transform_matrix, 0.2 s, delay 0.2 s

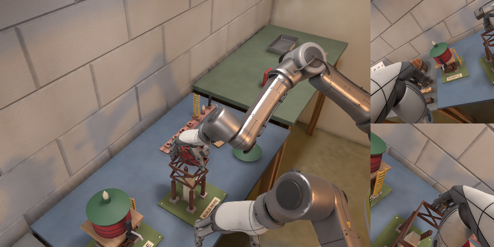R 725 -3 212, -1 0 -100, 93 -36 -1, 92, tips 10 -4 134, 25 104 135, 6 105 135, -11 105 131. L 556 303 329, 0 0 -100, -100 0 0, 104, tips 9 10 133, 25 -112 135, 6 -113 135, -11 -113 131. Base. Camera 558 683 969, 19 -74 -64, -97 -24 -1
right matrix: 0.359 0.933 -0.006 0.725 0.934 -0.359 0.000 -0.003 -0.002 -0.006 -1.000 0.212; gripper: 0.092; thumb: 0.010 -0.004 0.134; index: 0.025 0.104 0.135; middle: 0.006 0.105 0.135; ring: -0.011 0.105 0.131
left matrix: 0.002 -1.000 -0.002 0.556 -1.000 -0.002 0.000 0.303 0.000 0.002 -1.000 0.329; gripper: 0.104; thumb: 0.009 0.010 0.133; index: 0.025 -0.112 0.135; middle: 0.006 -0.113 0.135; ring: -0.011 -0.113 0.131
base: 0.000 0.000 0.000

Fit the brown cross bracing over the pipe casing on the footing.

right matrix: 0.361 0.933 0.008 0.728 0.933 -0.361 0.005 -0.001 0.007 0.006 -1.000 0.205; gripper: 0.077; thumb: 0.010 0.009 0.135; index: 0.025 0.098 0.137; middle: 0.006 0.103 0.135; ring: -0.011 0.103 0.131
left matrix: 0.001 -1.000 -0.002 0.556 -1.000 -0.001 0.000 0.302 0.000 0.002 -1.000 0.330
